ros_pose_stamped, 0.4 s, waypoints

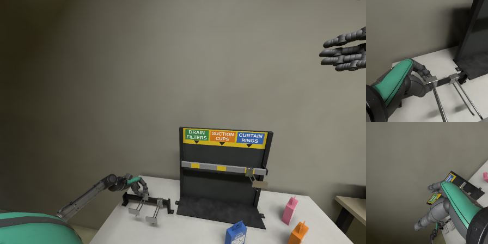R 407 -59 785, 14 99 0, 94 -14 -30, 96, tips 15 -12 123, 21 106 124, 4 106 125, -13 107 122, -28 104 102. L 449 521 109, 19 -47 -86, -93 -36 -2, 11, tips 15 -33 124, 24 -59 126, 7 -60 125, -10 -40 60, -21 -39 54. Base. Head 30 16. Camera 85 47 695, 83 48 -28, 50 -86 0
right_pose: {position: {x: 0.4073, y: -0.0592, z: 0.7846}, orientation: {x: -0.601, y: -0.376, z: -0.456, w: 0.538}}
right_gripper: {position: 0.0960}
right_thumb: {thumb_x: 0.0150, thumb_y: -0.0120, thumb_z: 0.1231}
right_index: {index_x: 0.0211, index_y: 0.1056, index_z: 0.1242}
right_middle: {middle_x: 0.0040, middle_y: 0.1063, middle_z: 0.1253}
right_ring: {ring_x: -0.0125, ring_y: 0.1067, ring_z: 0.1216}
right_little: {little_x: -0.0281, little_y: 0.1044, little_z: 0.1022}
left_pose: {position: {x: 0.4489, y: 0.5208, z: 0.1091}, orientation: {x: 0.793, y: -0.550, z: 0.221, w: 0.142}}
left_gripper: {position: 0.0115}
left_thumb: {thumb_x: 0.0147, thumb_y: -0.0333, thumb_z: 0.1242}
left_index: {index_x: 0.0243, index_y: -0.0595, index_z: 0.1258}
left_middle: {middle_x: 0.0065, middle_y: -0.0602, middle_z: 0.1251}
left_ring: {ring_x: -0.0096, ring_y: -0.0401, ring_z: 0.0602}
left_little: {little_x: -0.0210, little_y: -0.0394, little_z: 0.0544}
base: {forward: 0.0000, left: 0.0000, turn_left: 0.000}
head: {pan: 0.528, tilt: 0.280}

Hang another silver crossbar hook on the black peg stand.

right_pose: {position: {x: 0.4077, y: -0.0596, z: 0.7845}, orientation: {x: -0.601, y: -0.376, z: -0.456, w: 0.538}}
left_pose: {position: {x: 0.4710, y: 0.4800, z: 0.1688}, orientation: {x: 0.793, y: -0.550, z: 0.221, w: 0.142}}
left_gripper: {position: 0.0000}
left_thumb: {thumb_x: 0.0169, thumb_y: -0.0508, thumb_z: 0.1181}
left_index: {index_x: 0.0220, index_y: -0.0505, index_z: 0.1228}
left_middle: {middle_x: 0.0060, middle_y: -0.0523, middle_z: 0.1220}
left_ring: {ring_x: -0.0096, ring_y: -0.0411, ring_z: 0.0572}
left_little: {little_x: -0.0210, little_y: -0.0404, little_z: 0.0524}
base: {forward: 0.0001, left: 0.0000, turn_left: 0.000}
